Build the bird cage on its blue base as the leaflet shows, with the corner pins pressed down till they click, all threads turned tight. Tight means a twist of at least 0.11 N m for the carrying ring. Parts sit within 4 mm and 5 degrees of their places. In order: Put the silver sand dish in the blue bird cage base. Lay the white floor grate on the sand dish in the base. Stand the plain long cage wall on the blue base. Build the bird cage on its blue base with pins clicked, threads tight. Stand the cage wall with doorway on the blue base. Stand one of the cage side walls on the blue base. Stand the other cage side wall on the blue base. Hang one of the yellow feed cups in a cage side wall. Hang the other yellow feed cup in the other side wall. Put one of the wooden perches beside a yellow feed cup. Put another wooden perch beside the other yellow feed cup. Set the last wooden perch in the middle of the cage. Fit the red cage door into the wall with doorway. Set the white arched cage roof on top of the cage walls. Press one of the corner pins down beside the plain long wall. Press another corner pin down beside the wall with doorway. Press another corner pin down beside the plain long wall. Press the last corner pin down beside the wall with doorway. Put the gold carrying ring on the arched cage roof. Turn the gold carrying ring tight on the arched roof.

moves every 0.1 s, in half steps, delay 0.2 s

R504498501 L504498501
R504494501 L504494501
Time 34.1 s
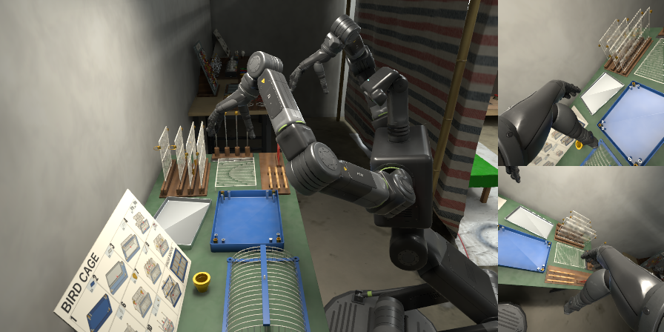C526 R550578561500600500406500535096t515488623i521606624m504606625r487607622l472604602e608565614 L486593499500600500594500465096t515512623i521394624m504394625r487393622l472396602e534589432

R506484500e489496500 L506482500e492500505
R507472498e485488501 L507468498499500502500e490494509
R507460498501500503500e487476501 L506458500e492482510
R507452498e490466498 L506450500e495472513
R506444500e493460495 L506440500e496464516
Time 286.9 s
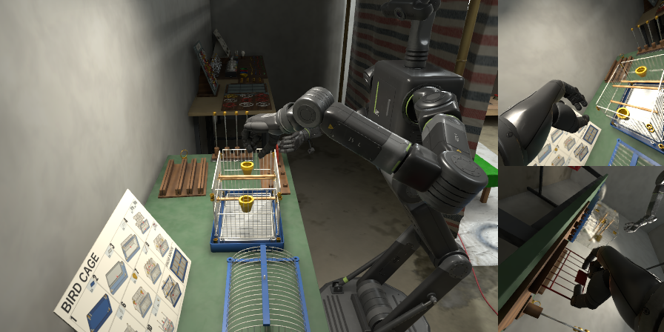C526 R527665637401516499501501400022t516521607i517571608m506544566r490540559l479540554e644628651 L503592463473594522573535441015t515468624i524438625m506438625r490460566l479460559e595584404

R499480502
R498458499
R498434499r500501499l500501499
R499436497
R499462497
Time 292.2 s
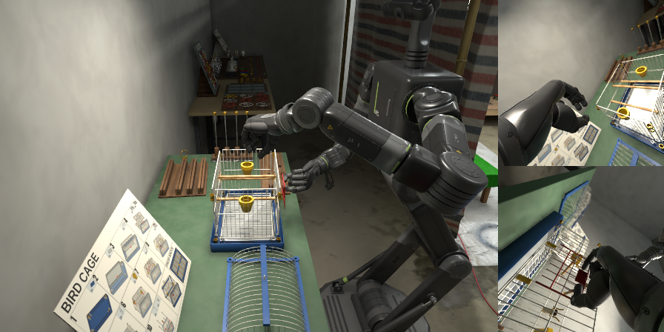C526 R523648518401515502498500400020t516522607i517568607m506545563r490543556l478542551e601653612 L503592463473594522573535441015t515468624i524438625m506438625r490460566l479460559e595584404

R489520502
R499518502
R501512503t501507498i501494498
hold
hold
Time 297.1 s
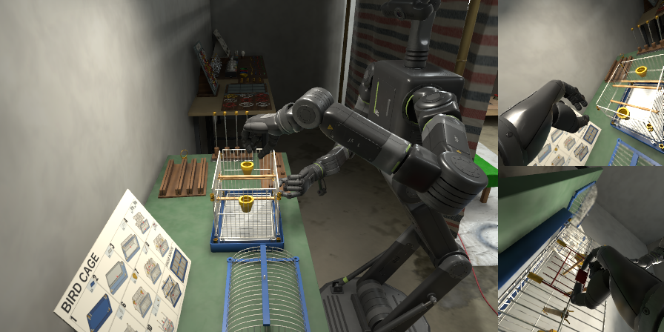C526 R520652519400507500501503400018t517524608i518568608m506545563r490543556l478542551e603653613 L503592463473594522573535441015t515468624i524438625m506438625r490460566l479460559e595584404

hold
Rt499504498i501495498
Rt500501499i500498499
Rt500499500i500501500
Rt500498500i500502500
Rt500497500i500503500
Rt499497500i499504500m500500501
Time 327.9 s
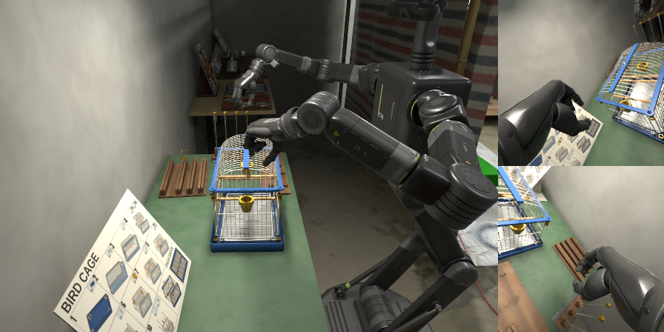C526 R493607621498600499414498450010t516538621i523562624m506563623r490541564l478539558e584582656 L504592454473594522573535441017t515476625i515431625m507457574r490460566l479461559e596587395

R497516613503476499500
R496516610503476499500m500501500
R496514610503478499500
R496512604500478500500
R500508571502484501500
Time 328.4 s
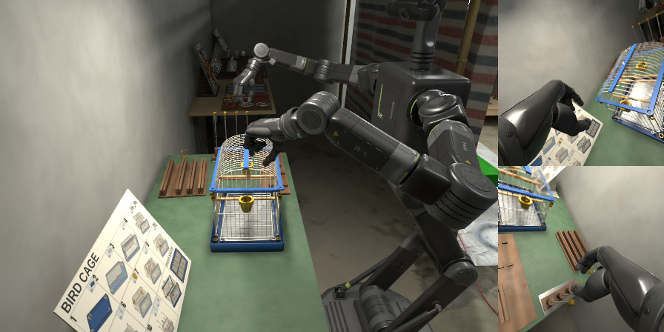C526 R492611649500600499425499433030t515524625i524570625m506569625r490541566l478539560e581583654 L504592454473594522573534441017t515476625i515431625m507457574r490460566l479461559e596587395

hold
R502498505 L503498497
hold
hold
hold
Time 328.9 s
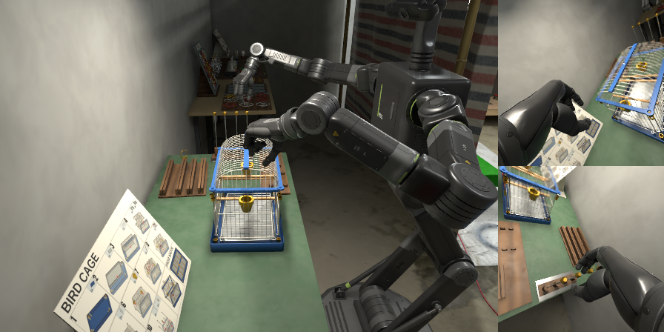C526 R492613658500600500430500428031t515524625i524570625m506569625r490541566l478539560e576581651 L504592454473594522573534441017t515476625i515431625m507457574r490460566l479461559e596587395

hold
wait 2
R509526493e515506512
R515552489e530520518
R516562491
R510548495498502499500
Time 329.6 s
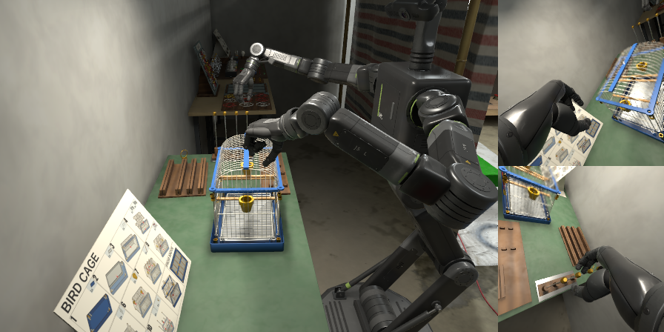C526 R492616657500600500430500428031t515524625i524570625m506569625r490541566l478539560e579583653 L504592454473594522573534441017t515476625i515431625m507457574r490460566l479461559e596587395

R505536498
R503526497500500500500
R503514497
R503504499
hold
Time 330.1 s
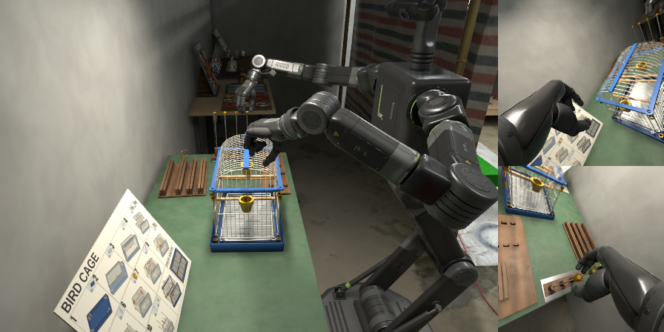C526 R494627656500600500430500429031t515524625i524570625m506569625r490541566l478539560e581587654 L504592454473594522573534441017t515476625i515431625m507457574r490460566l479461559e596587395

hold
Rt500504500i500497500m500497500
Rt500506500i500495500m500495500
Rm500495500
Rt500505500i500495500m500495500
Rt500504500i500495500m500495500
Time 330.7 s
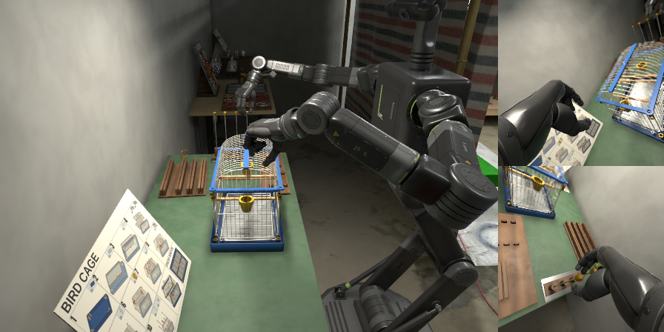C526 R494627657500600500430500429025t515527625i524567625m506567625r490541566l478539560e581587654 L504592454473594522573534441017t515476625i515431625m507457574r490460566l479461559e596587395

Rt500505500i500495500m500495500
Rt500505500i500495500m500494500
Rt500505500i500495500m500494500
Rt500500499i500495500m500499500
Ri500494500m500500499
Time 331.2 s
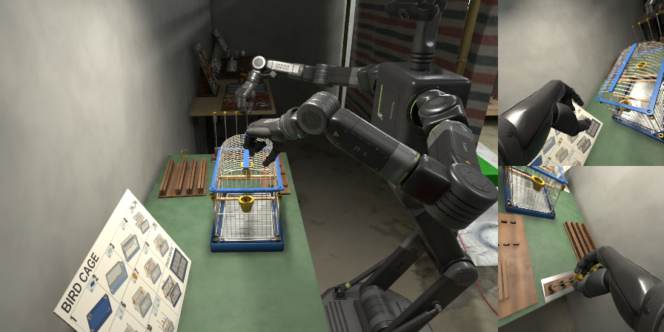C526 R494627656500600500430500429011t515534625i524559625m506559626r490541566l478539560e581587654 L504592454473594522573534441017t515476625i515431625m507457574r490460566l479461559e596587395

Rt500507498i499498499m500496498
Rt501514496i499497498m500492497r500500498l501500498
Rt501517496i498497498m499491497r500500497
Rt501515496i499495498l501501497
Rr500500497
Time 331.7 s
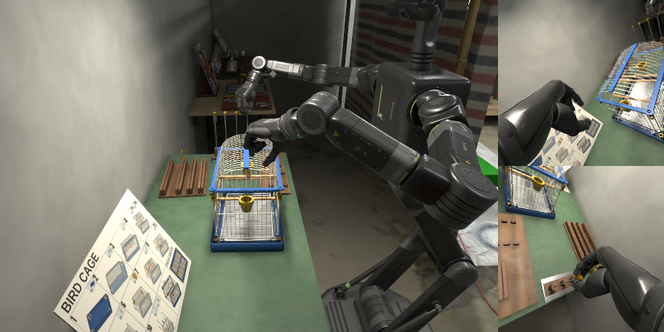C526 R494627656500600500430500429008t515534624i524556625m507558626r490541565l479539559e581587654 L504592454473594522573534441017t515476625i515431625m507457574r490460566l479461559e596587395

Ri499494498r500500497l501500497
Rr500500497l500500498
hold
R502492501t500513496r500500497l500500498
R502482501
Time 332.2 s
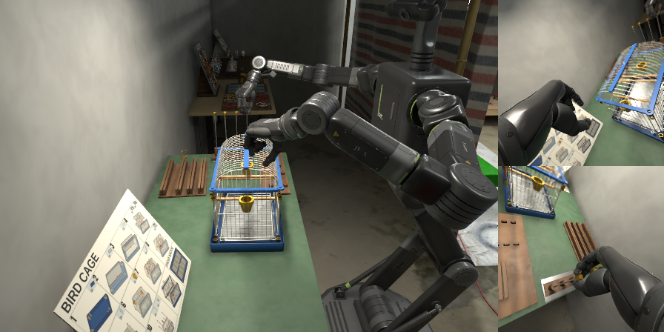C526 R494627656500600500430500429007t516535625i524556625m506558626r490540561l479540555e581587654 L504592454473594522573534441017t515476625i515431625m507457574r490460566l479461559e596587395

R501468498
R501452498r500501498l500501498
R501436498
R503428499
R503442497r499501499l500501499
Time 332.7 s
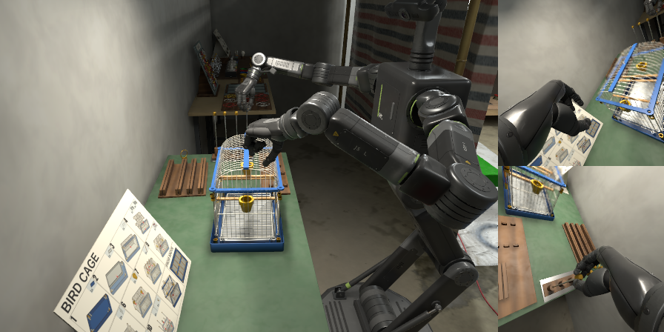C526 R494621657500600500430500429007t516535625i524556625m506558626r490541558l479540552e580584654 L504592454473594522573534441017t515476625i515431625m507457574r490460566l479461559e596587395

R503468499
hold
Rr500501499
hold
hold
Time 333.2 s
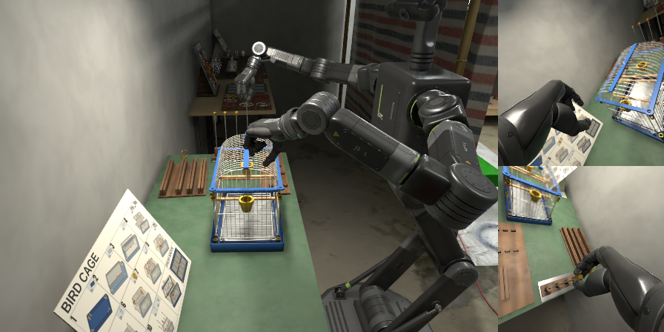C526 R494612656500600500430500429007t516535625i524556625m506558626r490542557l478541551e579581653 L504592454473594522573534441017t515476625i515431625m507457574r490460566l479461559e596587395

R503496499
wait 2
R489478461498504499500
R478460423498508499500
R471448399497510501500
R469448396497512501500e485488490
R469448398497512501500e474484484
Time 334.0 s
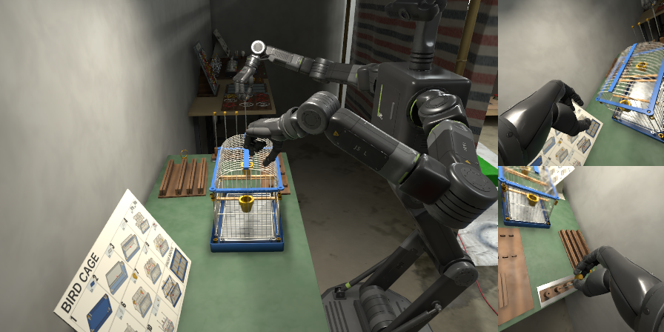C526 R491607648501600499428500431007t516535625i524556625m506558626r490543556l478541551e577581652 L504592454473594521573534441017t515476625i515431625m507457574r490460566l479461559e596587395

R472448401498512499500e467480479
R472450401496510499500
R472452401496510500500
R470450400497510501500
R470448400497512501500t499513496
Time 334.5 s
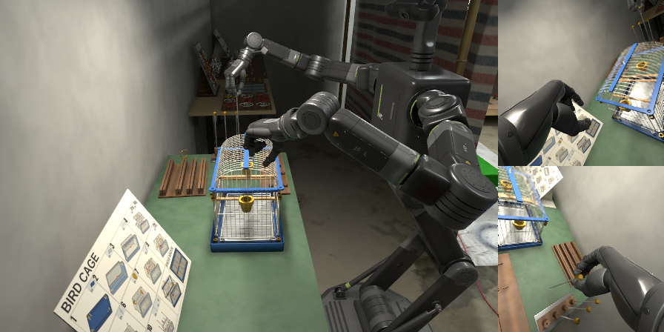C526 R483595622501600497421499438007t516535625i524556625m506558626r490543556l478541551e569577646 L504592454473594522573534441017t515476625i515431625m507457574r490460566l479461559e596587395

R472448401498512499500
R472448401497512501500
R472448401497510501500
R470450400497510501500e454462437
R471450403498510499500e458458432
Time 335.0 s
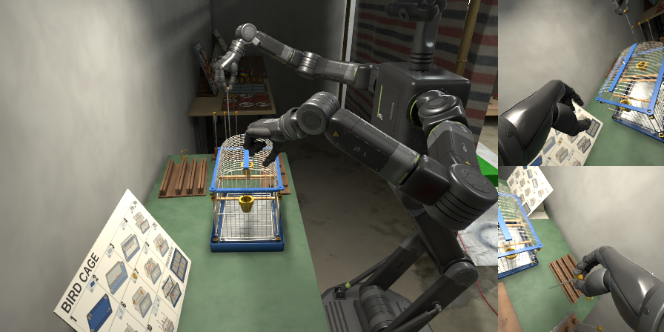C526 R474583598500600494416497447007t515535625i524556625m506558626r490543556l478541551e558571634 L504592454473594522573534441017t515476625i515431625m507457574r490460566l479461559e596587395

R471450403497512501500e461458429
R471450403496512500500e462458421
R472454406497512501500e466462416
R477478420497508501500e475476432
R484506440497506501500t499514496i498494498m500491496e482494457
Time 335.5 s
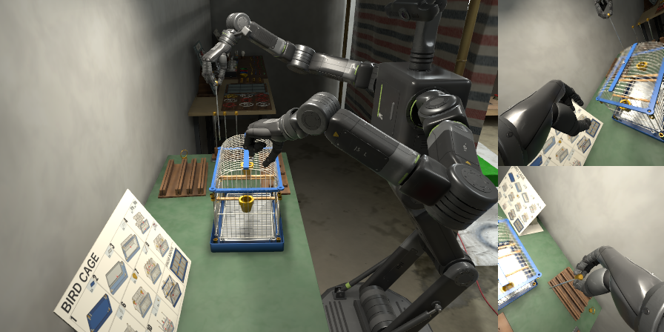C526 R466571573500600492411497455007t515535625i524556625m506558626r490543556l478541551e548560616 L504592454473594522573534441017t515476625i515431625m507457574r490460566l479461559e596587395

R492516471t500515495m500490495
hold
hold
Rt500513496i499495498m500491496
hold
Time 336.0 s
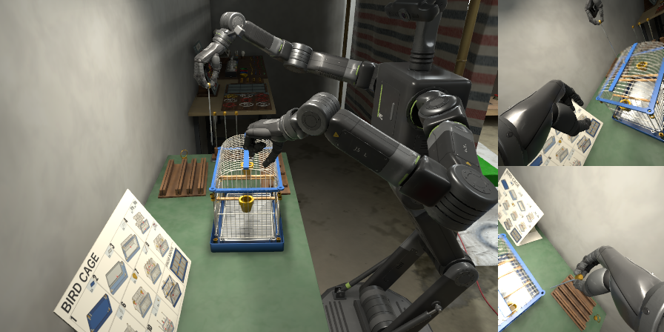C526 R463571562500600491409496458007t515535625i523556625m506558626r490543556l478541551e546560611 L504592454473594522573534441017t515476625i515431625m507457574r490460566l479461559e596587395

hold
hold
hold
hold
hold
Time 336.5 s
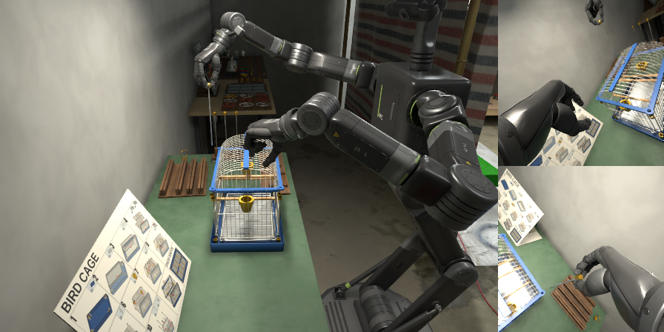C526 R463571562500600491409496458007t515535625i524556625m506558626r490543556l478541551e546560611 L504592454473594522573534441017t515476625i515431625m507457574r490460566l479461559e596587395

hold
R502498505
hold
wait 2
R522498500501502503500
R541500499502502505500
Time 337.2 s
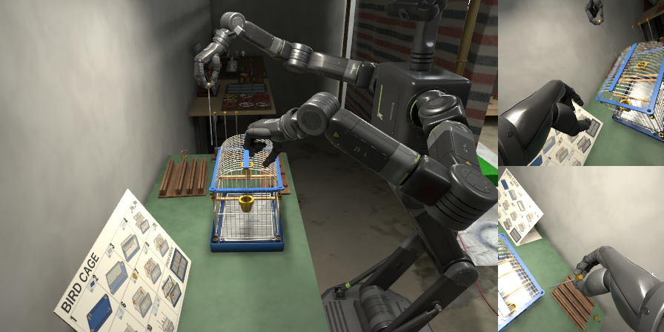C526 R463571563500600491409496458007t515535625i524556625m506558626r490543556l478541551e546560611 L504592454473594522573534441017t515476625i515431625m507457574r490460566l479461559e596587395

R555500498503502508500
R555502498501500509500t500515495i499494498
R544502498502500507500t500517494i499493497m500489495
R528502500t501518493i498492497
R513506499
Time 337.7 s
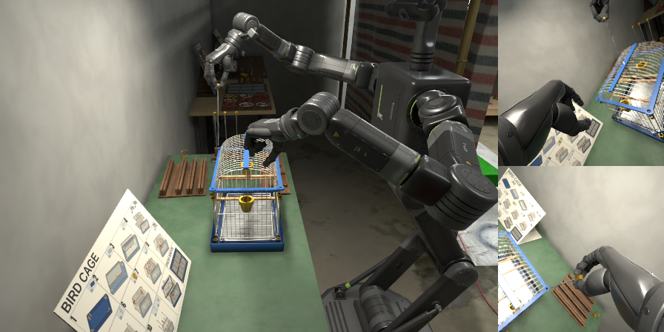C526 R473572562493600493409491459007t515535625i524556625m506558626r490543556l478541551e550564621 L504592454473594522573534441017t515476625i515431625m507457574r490460566l479461559e596587395

R504512500i498493497
R500514500t500513496i499496498m499491496
R502514501
Rt500514496i499495499
R501512503t501516495i499494498m499490495
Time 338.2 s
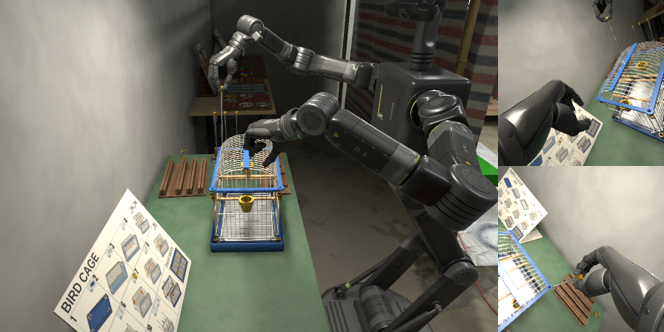C526 R474574561493599493409490459007t515535625i524556625m507558626r490543556l478541551e550565622 L504592454473594522573534441017t515476625i515431625m507457574r490460566l479461559e596587395

Rt501518494m499489495
Rt501519494i498494498
Ri498494498
hold
hold
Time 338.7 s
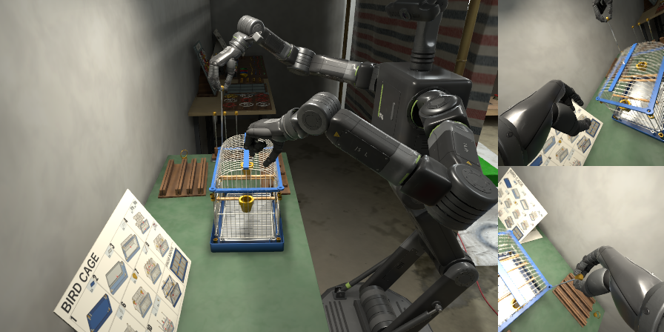C526 R474574561493599493409490459007t515535625i523556625m506558626r490543556l478541551e550565622 L504592454473594522573534441017t515476625i515431625m507457574r490460566l479461559e596587395

R501498503
R500488504
R490482505499500497500
R478482507499500497500t501513496i499495498m500491496
R469488507500500496500
R466494506500500494500
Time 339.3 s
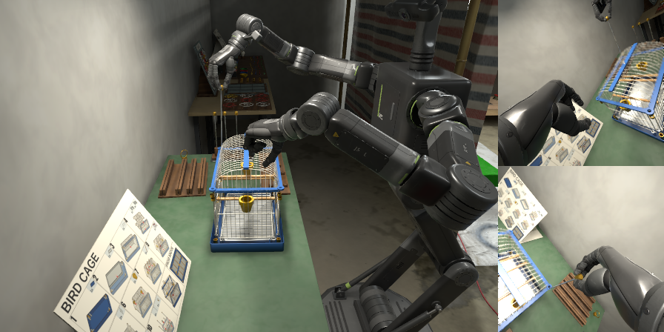C526 R473572561494600493409492459007t515535625i524556625m506558626r490543556l478541551e549564620 L504592454473594522573534441017t515476625i515431625m507457574r490460566l479461559e596587395

R461496506500500494500m499491496
R461496506500500494500t500515495m499490495
R476496506t501517494i498494498m499489495
Rt501518493i498493497
Rt501516494i499494498m499490495
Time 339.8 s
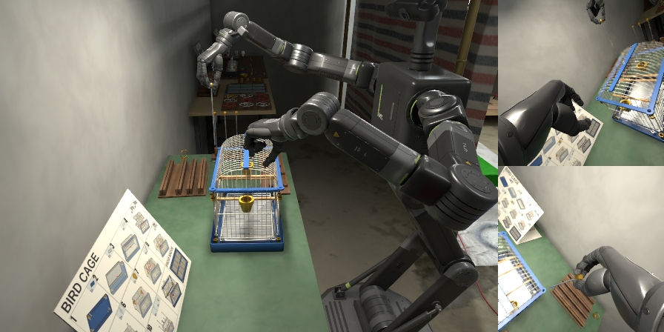C526 R463571563500600493409497459007t515535625i524556625m506558626r490543556l478541551e546560610 L504592454473594522573534441017t515476625i515431625m507457574r490460566l479461559e596587395

Rt500513496i499495498m499491496
hold
R501500503
hold
hold
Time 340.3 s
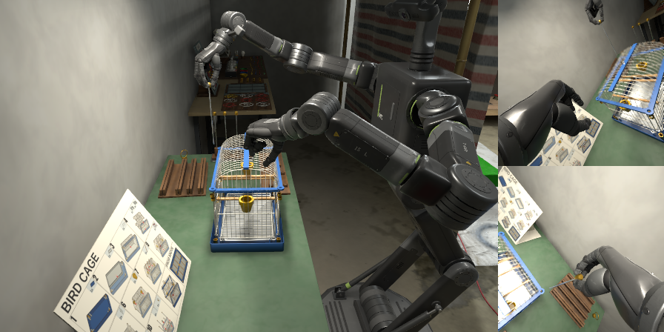C526 R463571563500600493409497459007t515535625i524556625m506558626r490543556l478541551e546560610 L504592454473594522573534441017t515476625i515431625m507457574r490460566l479461559e596587395

hold
hold
R520498493503500503500
R536500484507498505500e510502525
R547500478508498507500
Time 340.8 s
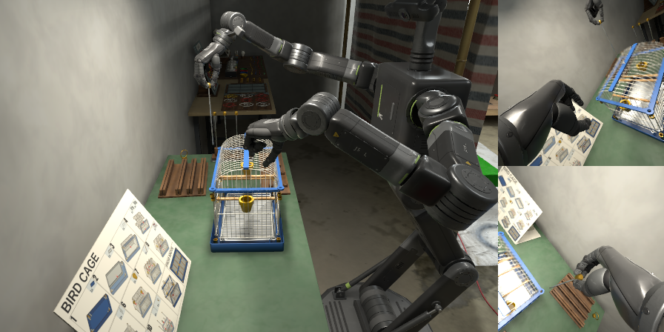C526 R464571562499600494409497459007t515535625i524556625m506558626r490543556l478541551e546560611 L504592454473594522573534441017t515476625i515431625m507457574r490460566l479461559e596587395

R547498479506500507500t500515495m500490495
R536500484505500504500t501517494i499494498
R523502492t501518494i499493498m500489495
R510506495t500516495i499494498m500490496
R504512500t500513496i499495498m500491496
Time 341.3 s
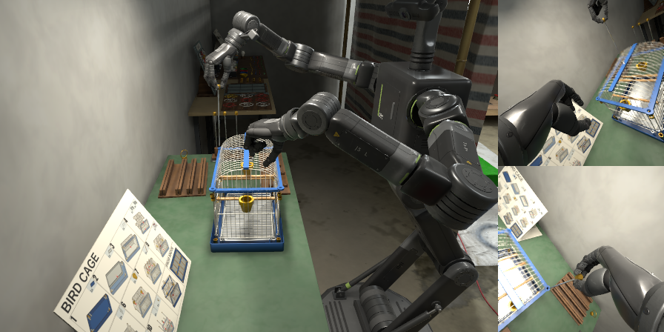C526 R473572558495600499409495458007t515535625i524556625m506558626r490543556l478541551e548561616 L504592454473594522573534441017t515476625i515431625m507457574r490460566l479461559e596586395

R501516503
R503516503
hold
hold
hold
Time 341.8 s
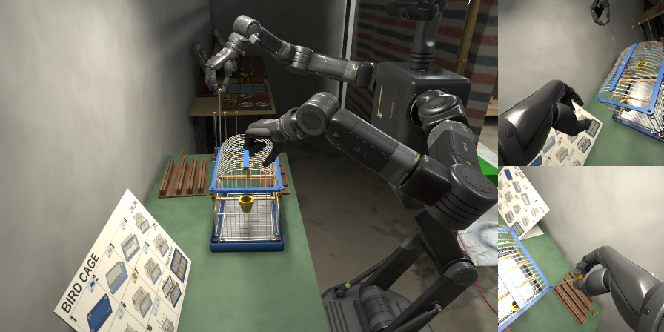C526 R473576557495600499409495458007t515535625i524556625m506558626r490543556l478541551e548563617 L504592454473594522573534441017t515476625i515431625m507457574r490460566l479461559e596586395

R501508503
R501518503
R501526503
R500524500502500501500
R498516489507500498500
R495508479511498498500
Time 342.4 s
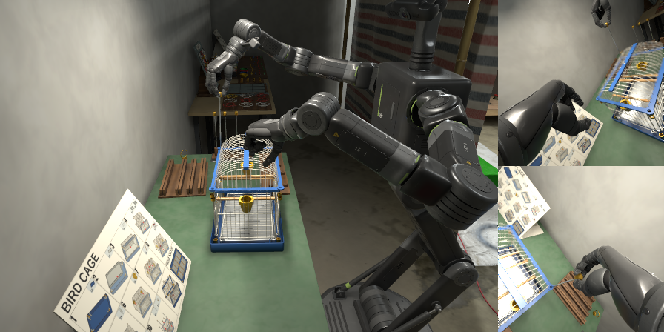C526 R473579557495600499409495458007t515535625i524556625m506558626r490543556l478541551e548565618 L504592454473594522573534441017t515476625i515431625m507457574r490460566l479461559e596586395

R496510481510498497500
R498516493
R503514503
hold
hold
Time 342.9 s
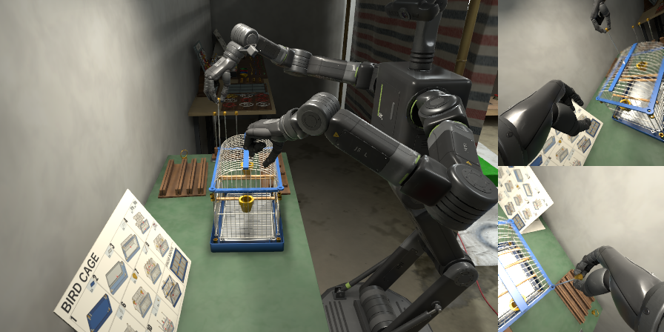C526 R471584554497600505410499457007t515535625i524556625m506558626r490543556l478541551e546566614 L504592453473594522573534441017t515476625i515431625m507457574r490460566l479461559e596586395

hold
hold
hold
hold
hold
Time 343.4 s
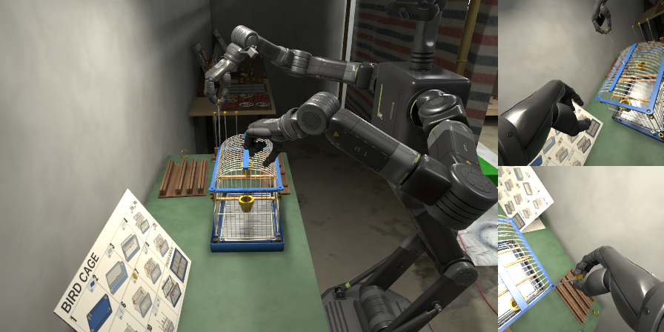C526 R472584554497600505410499457007t515535625i524556625m506558626r490543556l478541551e546566614 L504592454473594522573534441017t515476625i515431625m507457574r490460566l479461559e596586395

R496524509494502498500
R492552514491502495500
R492580514e505544519
R499588508e504542517
R503594503e508548518
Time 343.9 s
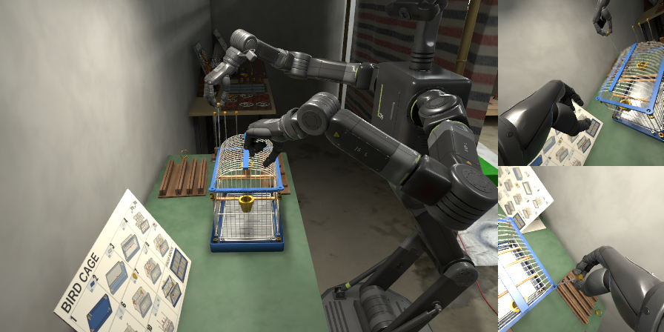C526 R470591555499600502409500458007t515535625i524556625m506558626r490543556l478541551e547571616 L504592454473594522573534441017t515476625i515431625m507457574r490460566l479461559e596586395

R504586501e508546514
R504556501e505528508
hold
R501502503
hold
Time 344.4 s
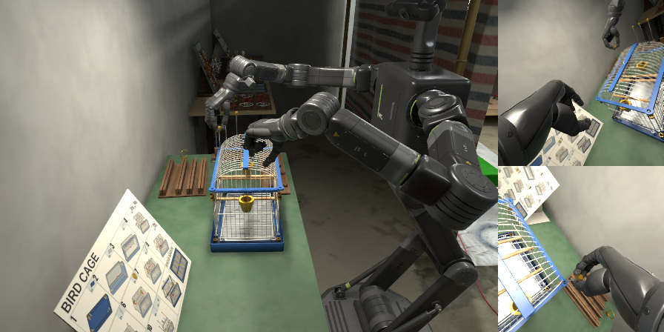C526 R470610556499600501409500458007t515535625i524556625m506558626r490543556l478541551e548579619 L504592454473594522573534441017t515476625i515431625m507457574r490460566l479461559e596587395

hold
hold
hold
R503516503
R503534503t501514496i498496499
R503542503
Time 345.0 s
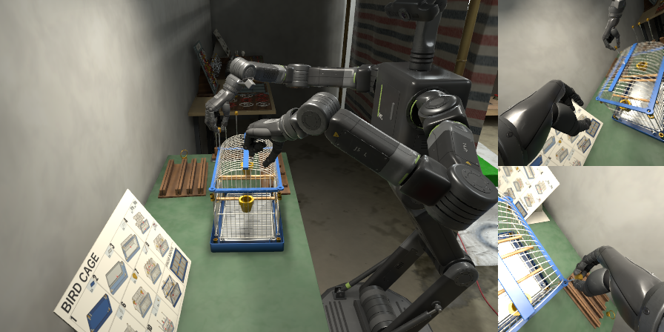C526 R470611556499600501409500458007t515535625i524556625m506558626r490543556l478541551e548580619 L504592454473594522573534441017t515476625i515431625m507457574r490460566l479461559e596587395

R501536503
R501534503
R504534501
R504536501
R503532503
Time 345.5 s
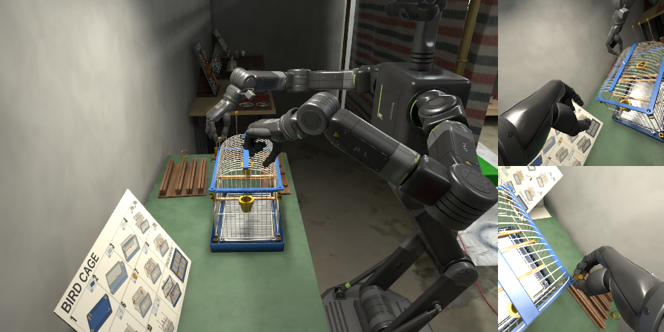C526 R470621556499600501409500458008t515535625i523556625m506558626r490543556l478541551e549585620 L504592454473594522573534441017t515476625i515431625m507457574r490460566l479461559e596587395

R501520503
hold
R504502501t501514495i499495498
Rt501516494i499494497m499489495
Rt501518493i499493497
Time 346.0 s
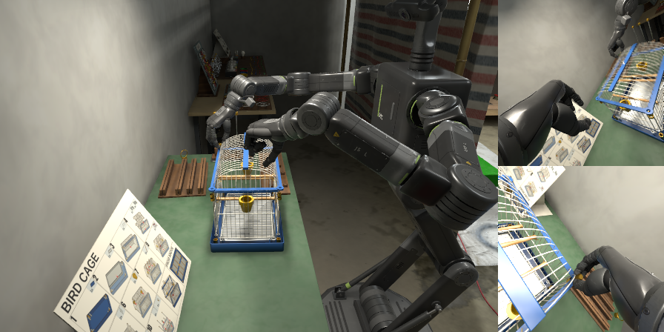C526 R470625556499600501409500458007t515535625i523556625m506558626r490543556l478541551e549587620 L504592454473594522573534441017t515476625i515431625m507457574r490460566l479461559e596587395

Rm499488494
hold
R503504503
R501508503
R501512503
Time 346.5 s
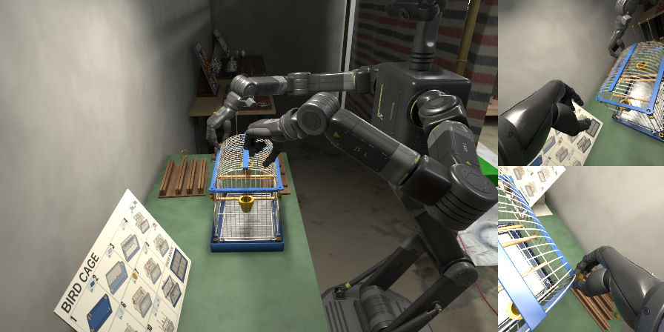C526 R470626556499600501409499458006t516536624i524556625m505558626r490543556l478541551e549587620 L504592454473594522573534441017t515476625i515431625m507457574r490460566l479461559e596587395

R503516503
R503518503
R503518503
R504512501t500518494m501490496
R504506501
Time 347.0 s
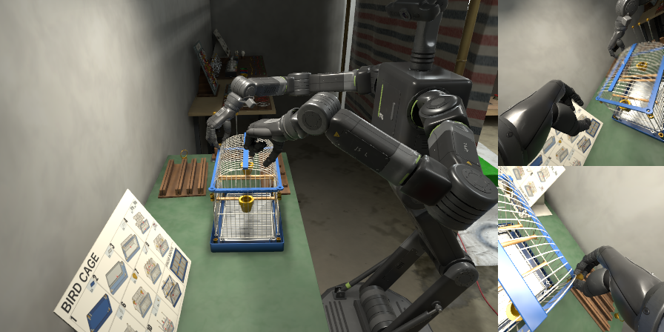C526 R470626556498600501409499458006t515535624i524556625m505557625r490543556l478541551e549588620 L504592454473594522573534441017t515476625i515431625m507457574r490460566l479461559e596587395

R504498501
R504490501
R504486500
hold
hold
hold
